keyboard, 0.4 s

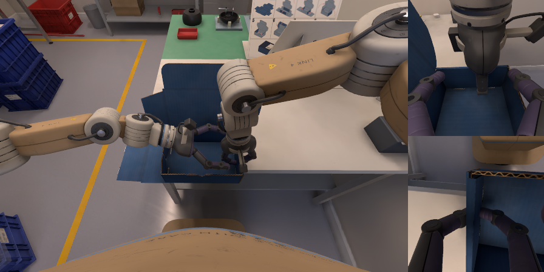R 110 503 235, 16 99 -1, -99 16 0, 3, tips 0 -9 143, 0 10 143. L 57 428 245, 94 35 -1, -1 0 -100, 95, tips 0 57 146, 0 -56 146. Base. Head 0 56. Camera 1337, 0 83 56, 100 0 0

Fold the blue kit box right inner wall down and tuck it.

R> x3 L> d39 f7 w2 j1
